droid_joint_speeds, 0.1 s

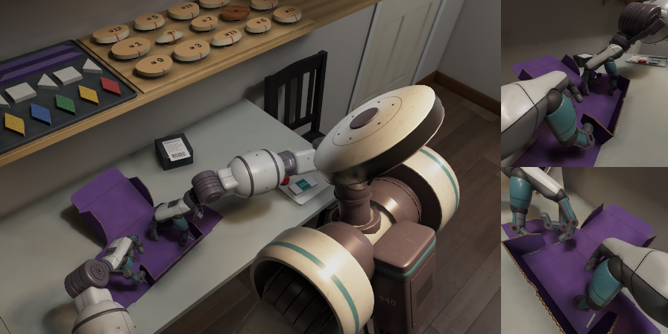R joints 72 32 -75 108 39 -58 48, 624 83 823, -10 17 -98, 85 52 0, 44, tips 21 12 153, 22 99 154, 9 55 84. L joints 28 42 -11 107 84 -65 -15, 591 213 854, -17 -48 -86, -78 60 -18, 35, tips 23 -19 140, 23 -96 142, 9 -54 93. Torso joints 492. Base. Camera -151 662 2087, 45 -56 -69, -73 -67 7

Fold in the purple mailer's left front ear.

[0.00, 0.00, 0.00, 0.00, 0.00, 0.00, 0.00, 0.60, 0.000, 0.000, 0.000, 0.000, 0.000, 0.000, 0.000, -0.001, 0.011, 0.09, -0.12, -0.22, 0.04, -0.04, -0.06, -0.02, 0.71, 0.000, 0.000, 0.000, 0.000, 0.000, 0.000, 0.000, 0.000, 0.000, 0.000, 0.000, 0.000, 0.00]
